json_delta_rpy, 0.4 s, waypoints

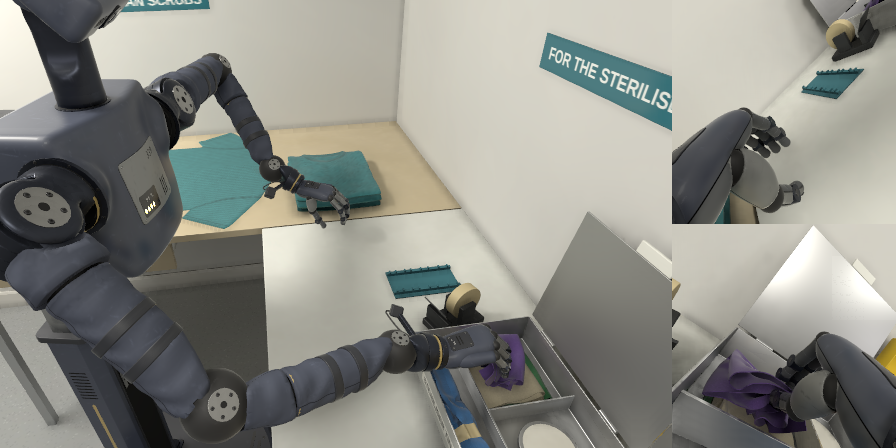R 754 -86 922, 63 15 -76, 74 17 65, 1, tips 15 34 125, 22 51 126, 3 50 126, -13 47 122, -28 49 109. L 412 373 920, 37 -6 -93, -91 15 -38, 45, tips 15 -17 124, 21 -77 126, 3 -77 125, -12 -77 121, -28 -80 109. Base. Camera 496 -663 1611, -6 83 -56, 100 6 -1

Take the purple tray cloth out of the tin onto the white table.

{"right": {"position": {"x": 16.0, "y": 5.5, "z": 101.3}, "rotation": {"roll": -5.5, "pitch": 21.6, "yaw": -1.2}, "grip": 0.00, "thumb": {"thumb_x": 1.1, "thumb_y": 13.1, "thumb_z": -3.7}, "index": {"index_x": -1.1, "index_y": -7.8, "index_z": -3.0}, "middle": {"middle_x": 0.6, "middle_y": -5.0, "middle_z": -2.4}, "ring": {"ring_x": 0.0, "ring_y": -0.1, "ring_z": 0.0}, "little": {"little_x": 0.1, "little_y": 0.5, "little_z": 0.0}}, "left": {"position": {"x": 0.1, "y": 0.1, "z": -0.1}, "thumb": {"thumb_x": 0.1, "thumb_y": -0.6, "thumb_z": 0.0}, "index": {"index_x": 0.0, "index_y": -0.1, "index_z": 0.0}, "middle": {"middle_x": 0.0, "middle_y": 0.1, "middle_z": 0.0}, "ring": {"ring_x": 0.0, "ring_y": 0.2, "ring_z": 0.0}, "little": {"little_x": 0.1, "little_y": -0.2, "little_z": 0.0}}, "base": {"forward": 0.1, "left": 0.0, "turn_left": 0.0}}
